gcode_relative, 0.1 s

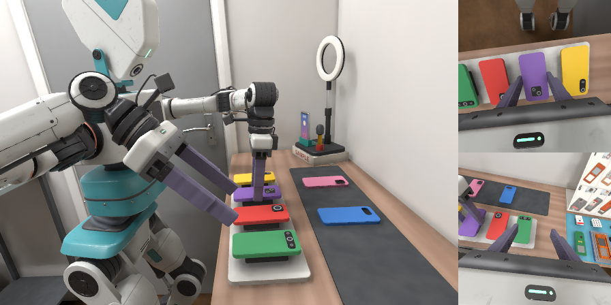R 437 -323 168, 69 10 -72, 14 -99 0, 87. L 460 -64 53, -12 -2 -99, -15 99 0, 64. Camera 520 -683 368, -19 93 -30, 98 17 -10

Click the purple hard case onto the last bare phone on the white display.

T2 G91 G1 X0.0 Y-0.1 Z-4.1 A0.3 B0.3 C0.0 S53.5
